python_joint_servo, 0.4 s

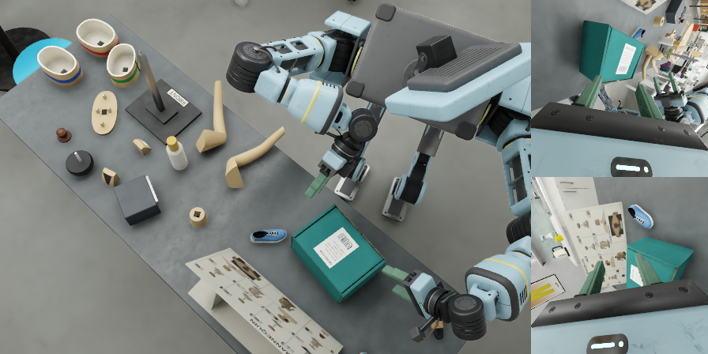R joints 161 30 -101 131 -110 99 20, 504 -138 222, 73 -24 -64, -64 10 -76, 55. L joints 132 27 -76 53 131 -94 14, 638 125 221, -24 -71 -66, -24 -62 75, 60. Torso joints 221. Base. Camera 1027 2 1456, -37 -20 -91, -44 90 -2
right.servo_j([2.805, 0.515, -1.767, 2.289, -1.911, 1.724, 0.349])
right.gripper.move(0.055)
left.servo_j([2.299, 0.469, -1.319, 0.931, 2.288, -1.646, 0.246])
left.gripper.move(0.060)
torso.move(0.221)
base.move(0.000, 0.000, 0.000)

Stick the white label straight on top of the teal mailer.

finish()
